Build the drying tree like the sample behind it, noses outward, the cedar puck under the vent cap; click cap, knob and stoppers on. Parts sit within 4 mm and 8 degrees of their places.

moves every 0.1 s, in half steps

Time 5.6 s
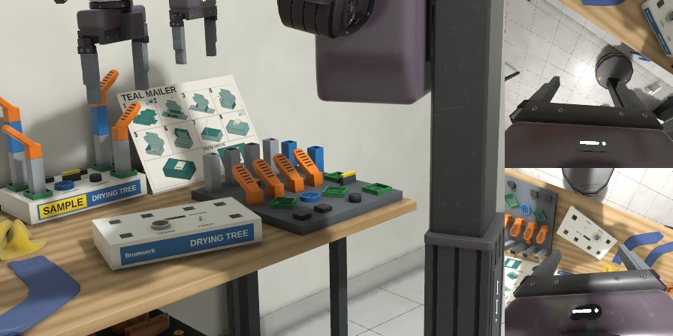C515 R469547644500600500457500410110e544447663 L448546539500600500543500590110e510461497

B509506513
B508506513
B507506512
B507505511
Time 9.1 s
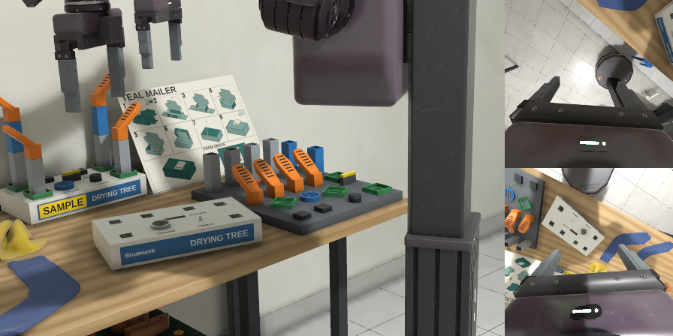C515 R454547633500600500463500407110e527447659 L443546526500600500534500594110e508461489

R519508544500528500500
R521524555500536500460e497514552
R521532555500538500460e487526571
R521534553500536500460e487532571
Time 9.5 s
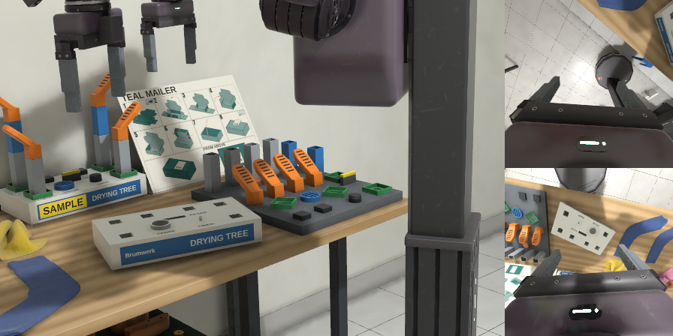C515 R457551644500600500441500419110e527450670 L443546526500600500534500594110e508461489

R519534550500536500500e490534567
R520532548500536500460e492538566
R520530546502536500463e492542566
R520528546502536500500e498540557
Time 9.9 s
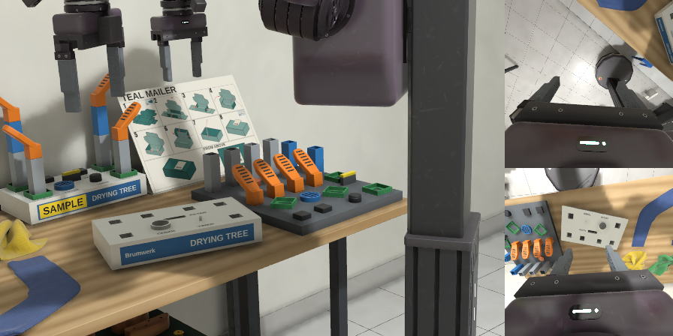C515 R461559655500600500421500439056e526458686 L443546526500600500534500594110e508462489

R518528546500538500500e501540553
R519530544500538500500e500546555
R517530544500536500500e502552555
R517530544500536500500e505552550
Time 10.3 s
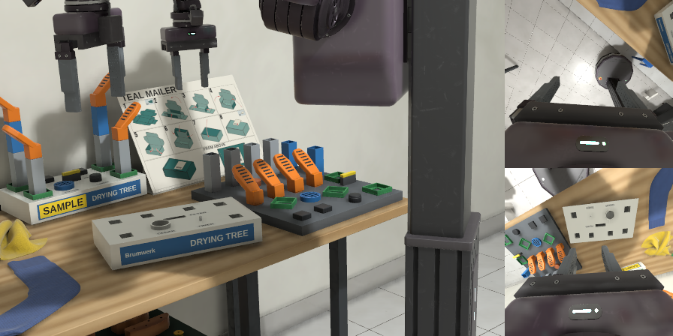C515 R465565665500600500407500464048e527468698 L443546526500600500534500594110e508462489

R517528544502536500500e509542540
R517526542502536500500e513528529
R517526540500536500500e515528527
R517526540500536502500e515538531
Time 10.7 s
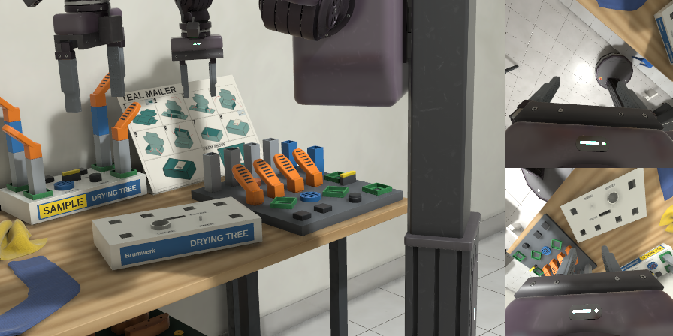C515 R468572674500600500400500492048e531476706 L443546526500600500534500594110e508462489

R517526542500536500500e515536529
R517526542500538500500
R515526541500538500500
R515526539500536500500
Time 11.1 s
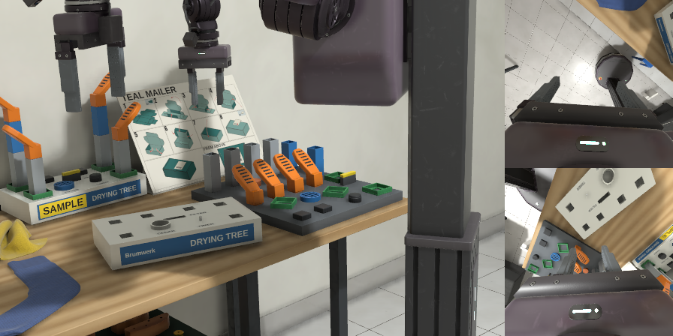C515 R471578683500600500402500521048e535483712 L443546526500600500534500594110e508461489

R518526538502536500500
R518526538502536500500
R515526539500536502500
R514524537500534502500e519534518
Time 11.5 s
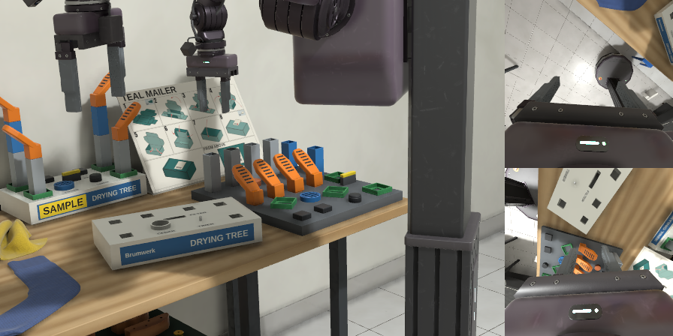C515 R474584692500600500412500547048e540488715 L443546526500600500534500594110e508461489

R510514522500522500500e510526512
Re498510502
hold
R500498498
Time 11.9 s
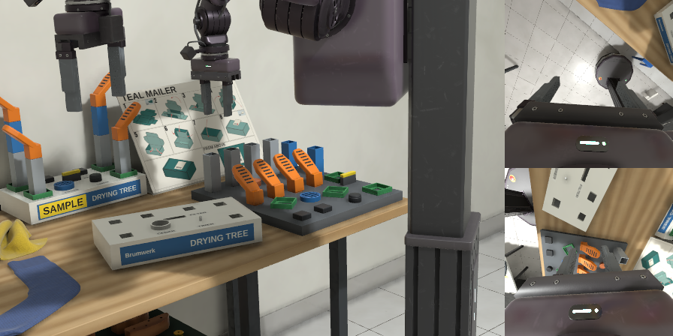C515 R475586695500600500417500556048e541492717 L443546527500600500534500594110e508462489

R502500502500502500500
R509510518500516500500
R514520533500530500500
R515526539500536500500
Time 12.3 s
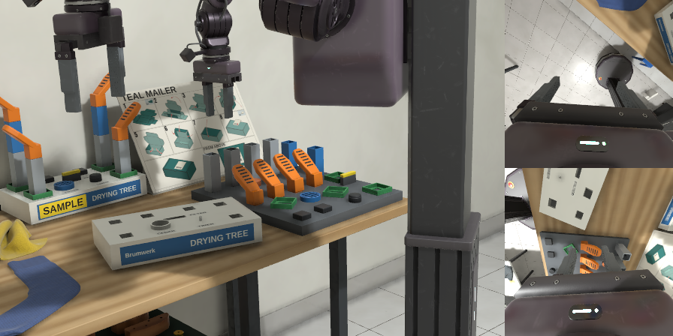C515 R476588698500600500424500565048e543494718 L443546526500600500534500594110e508462489

R517528540500536500500
R517526540502536500500
R516524537502536500500
R516526537500538502500e517530509
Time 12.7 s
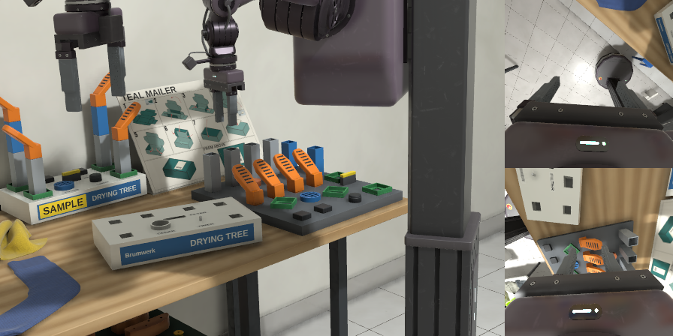C515 R479594707500600500445500584048e547498720 L443546527500600500534500594110e508462489

R515526539500538502500
R517526542500536500500
R515526541500536500500
R515528539502536500500e508522503
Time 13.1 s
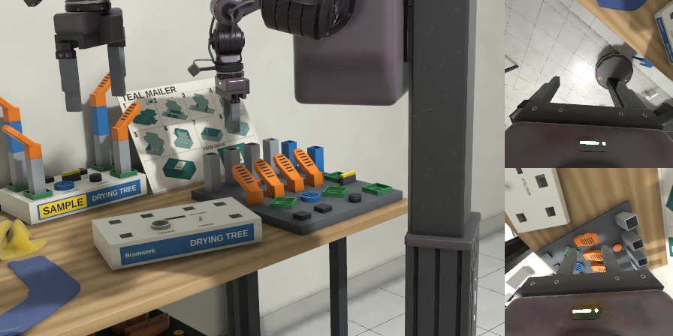C515 R483601717500600500472500596048e551503721 L443546527500600500534500594110e508461489

R515526539502536500500e508526503
R517526540500536500500
R517528542500538500500
R515530541500536500500
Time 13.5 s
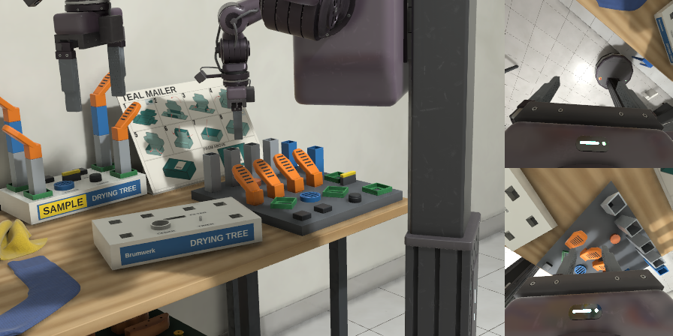C515 R486607726500600500500500600048e553508722 L443546527500600500534500594110e508462489

R515530539500536502500
R515532539502536502500e500522500
R515534539502536500500
R517536540500538500500
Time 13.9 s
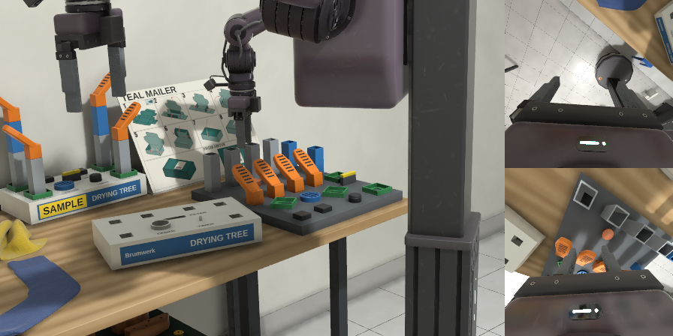C515 R489615735500600500528500596048e554512722 L443546527500600500534500594110e509462489

R515538539500538500500
R516542537500536500500
R514546535502536500500
R513550531502536500500
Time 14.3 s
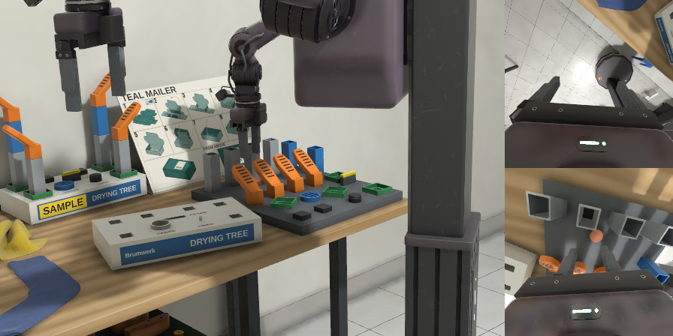C515 R492625744500600500555500584048e551516722 L443546527500600500534500594110e509462489

R510552526500534500500
R509548518500530502500
R504540509502524502500
R503528505502514500500
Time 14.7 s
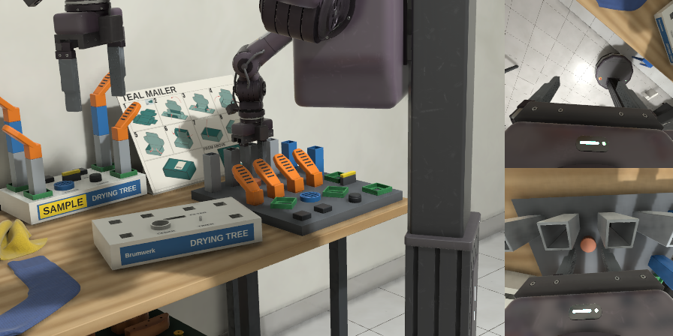C515 R494636749500600500572500569048e547521721 L443546527500600500534500594110e509462489

R502516500500506500500
R502506498
hold
hold
hold
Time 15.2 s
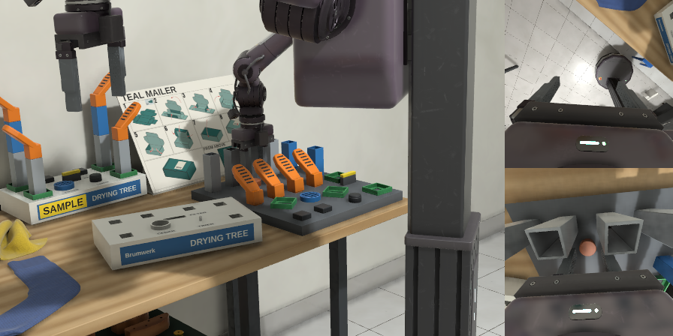C515 R494638749500600500574500567048e546522721 L443546527500600500534500594110e509462489

hold
hold
R503496496
hold
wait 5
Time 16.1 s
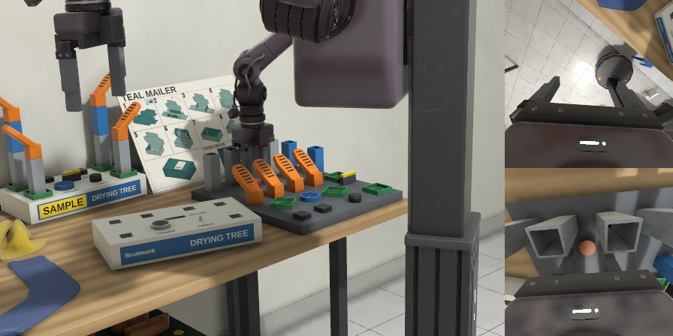C515 R494638749500600500574500567048e547522721 L443546527500600500534500594110e509462489

R501508496
R499518494
R499520496
R498516498
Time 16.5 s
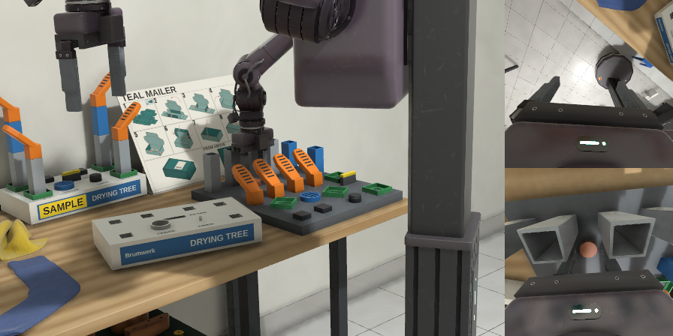C515 R494642748500600500574500567048e545524721 L443546527500600500534500594110e509462489

hold
R502500498
R502498500502502500494
hold
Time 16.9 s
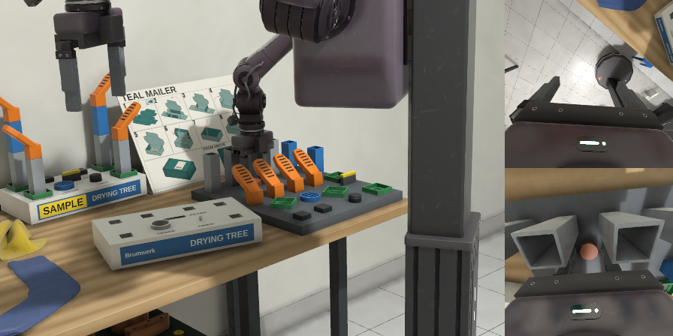C515 R493643748500600500575500567048e544524721 L443546527500600500534500594110e509462489

R500498498500500500500
R500498498500498500494
hold
R502498498500500500494
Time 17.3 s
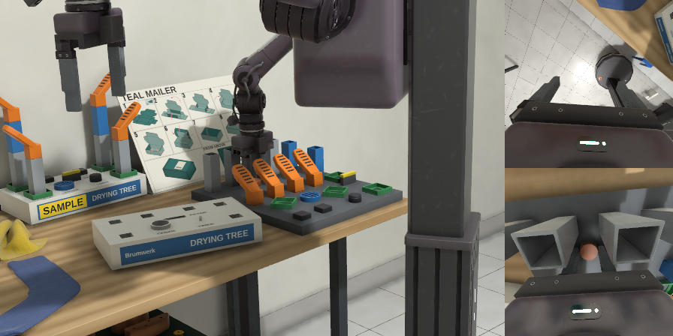C515 R493643748500600500574500567036e544524720 L443546527500600500534500594110e509462489

hold
hold
R500494498
R495474493500500500494
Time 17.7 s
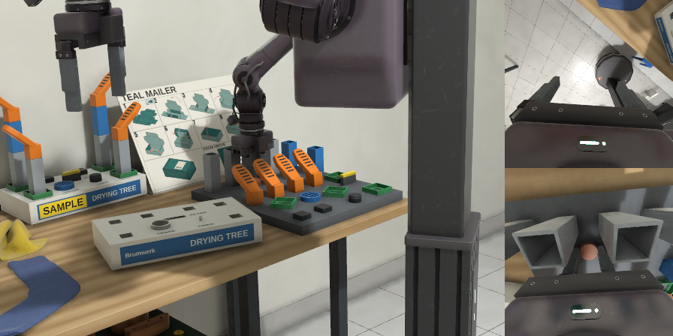C515 R493642748500600500574500567033e544524720 L443546527500600500534500594110e509462489

R488454486
R470446464
R449448444
R437458432
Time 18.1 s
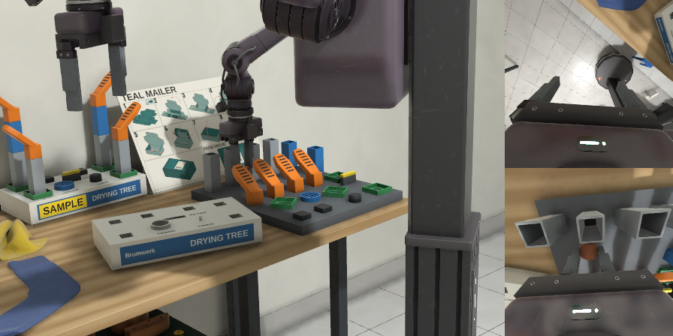C515 R486632741500600500574500567033e545520721 L443546527500600500534500594110e509462489

R436470426
R437478422
R439482420e448494485
R444484417e444492482
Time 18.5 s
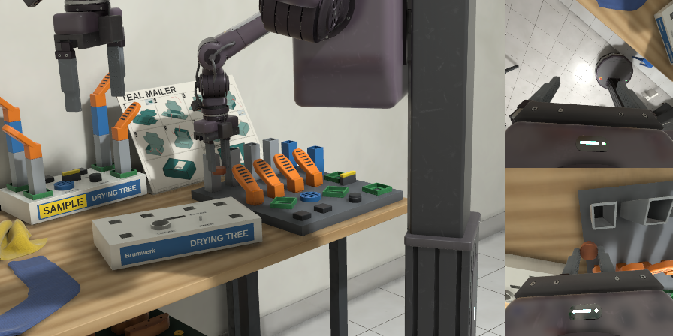C515 R470626722500600500574500567033e535519719 L443546527500600500534500594110e509462489

R448486416
R451488412
R453486410
R457486409
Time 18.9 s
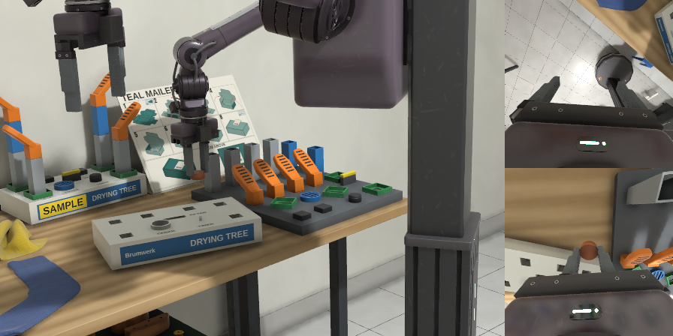C515 R459624702500600500574500567033e525519714 L443546526500600500534500594110e509462489

R462486408
R464486406
R468486405
R472486406e452502463
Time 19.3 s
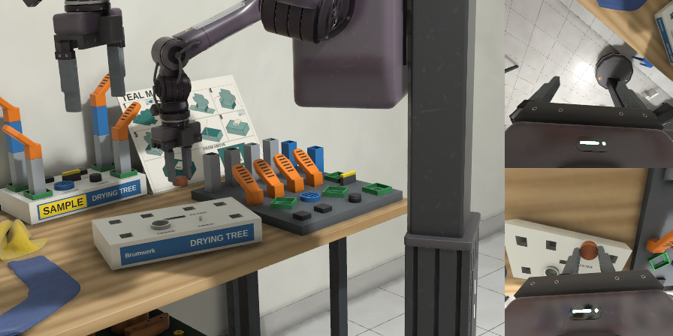C515 R451621681500600500574500567033e514520708 L443546526500600500534500594110e509462489

R475488404e447498456
R479490403
R483494401
R487506402
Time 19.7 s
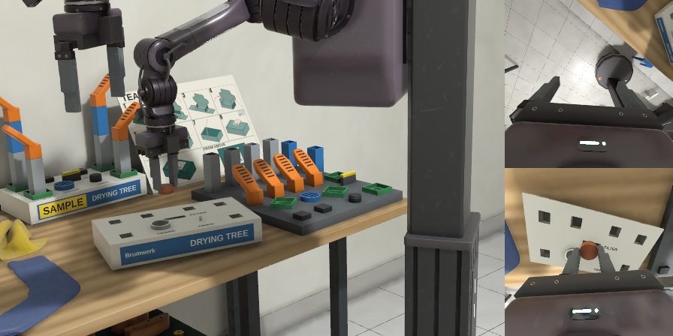C515 R446620659500600500574499567033e503520698 L443546526500600500534500594110e509462489

R490518409
R494530432500500502500
R498538457
R501532482
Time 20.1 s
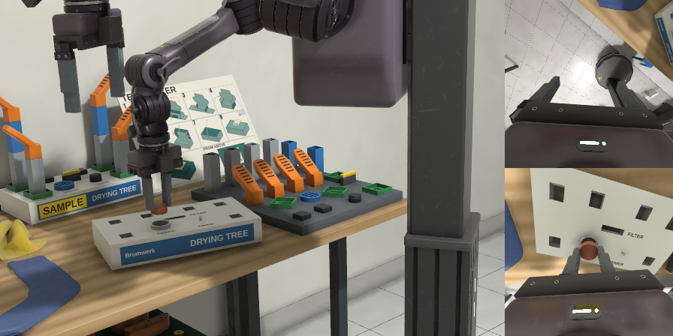C515 R444627646500600501574500567033e496526689 L443546526500600500534500594110e509462489

R503522496
R502510500
R504502501
hold
hold
